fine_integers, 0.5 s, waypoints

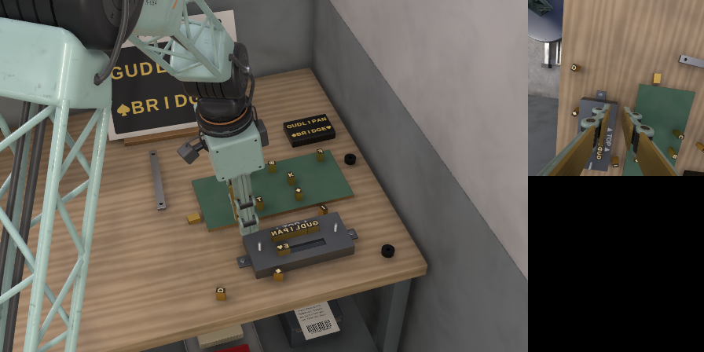R 735 214 76, 8 -6 -99, 59 81 0, 26. Base. Camera 30 -366 1077, 57 43 -70, 59 -81 -1
73530,21411,7630,9420,28951,-465,2587,0,0,0

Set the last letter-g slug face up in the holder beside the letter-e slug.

71052,31955,7479,6885,23982,-2296,2586,1,7,-4
